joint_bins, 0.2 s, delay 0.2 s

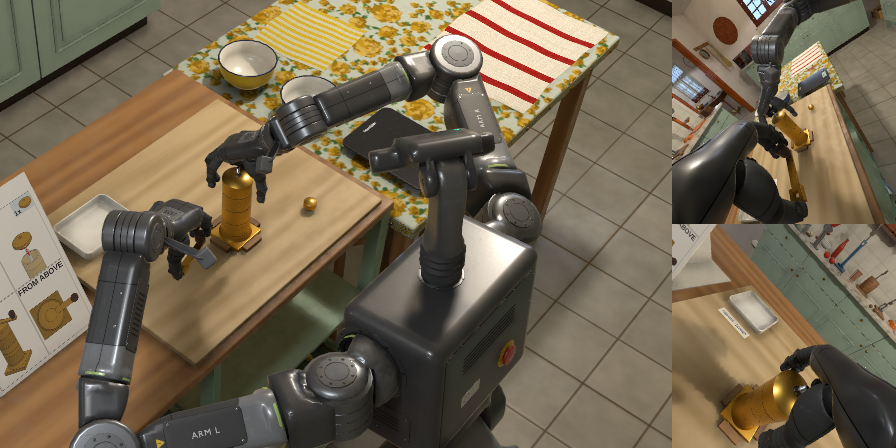R joints 116 40 -100 113 70 -68 65, 509 -103 138, 1 0 -100, 97 26 1, 79, tips 15 0 125, 24 94 126, 7 94 125, -10 41 66, -21 39 59. L joints 90 60 -53 117 113 -71 -13, 403 137 240, 6 -20 -98, -29 93 -21, 68, tips 16 -6 125, 25 -94 125, 6 -85 125, -10 -43 56, -22 -42 51. Torso joints 198. Base. Camera -418 1008 1571, 37 -58 -72, -78 -61 9

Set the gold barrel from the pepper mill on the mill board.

128 128 128 129 128 128 129 159 128 134 128 128 121 128 128 120 128 128 128 128 128 128 128 128 128 128 128 128 128 128 142 128 128 128 128 128 128 128 128 128 128 128 128 128 128 128 128 128 128 128
